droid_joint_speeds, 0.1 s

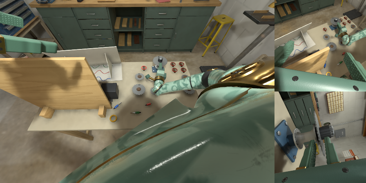R joints 24 52 -70 85 -13 -105 -108, 449 -499 92, 71 -70 3, -2 2 100, 20. L joints 94 40 -58 124 -114 80 -10, 401 21 506, 35 -71 -61, -93 -33 -15, 110. Torso joints 438. Base. Camera 92 -40 620, 43 -30 -85, -57 -82 0

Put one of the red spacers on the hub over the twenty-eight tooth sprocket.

[-0.27, 0.09, 0.12, 0.38, 0.05, -0.32, 0.10, 0.80, 0.00, 0.00, 0.00, 0.01, 0.00, 0.00, 0.01, 0.00, 0.000, 0.000, 0.000, 0.00]
